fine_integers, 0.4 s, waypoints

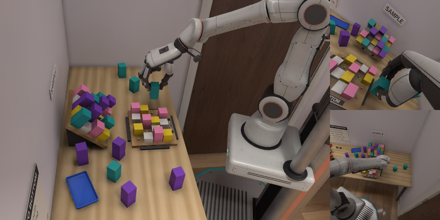R 539 -60 148, 4 0 -100, 94 34 4, 30, tips 21 42 176, 33 93 178, 9 93 178, -15 60 80, -31 60 72. Base. Camera 381 932 892, 8 -75 -66, -97 -20 12
53920,-5967,14834,17857,25419,288,2968,2149,4212,17633,3330,9326,17780,864,9293,17762,-1467,6025,7968,-3127,5962,7221,0,0,0

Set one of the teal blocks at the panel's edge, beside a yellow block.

53275,-2424,14045,17511,25865,446,1473,2454,7463,16479,3137,7751,17291,796,7724,17111,-1503,6070,7958,-3057,5958,7200,-11,-7,1
